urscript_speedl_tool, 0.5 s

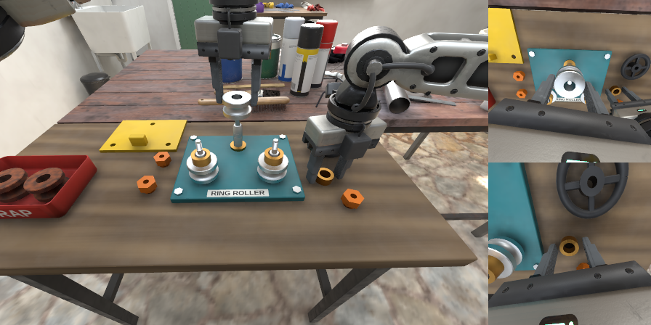R 159 284 270, 0 100 -1, 98 0 21, 49. L -14 167 359, 0 100 0, 98 0 -18, 55. Base. Head 0 43. Camera 1099, 0 68 73, 100 0 0

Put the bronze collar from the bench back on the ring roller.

speedl(in_tool([0.001, 0.000, 0.003, 0.00, 0.01, 0.00]), a=5) # right
rq_move(255) # right
speedl(in_tool([0.001, 0.000, 0.138, 0.00, 0.00, 0.00]), a=5) # left
rq_move(151) # left
set_base([0.000, 0.000, 0.000])
set_head([0.00, 0.00])
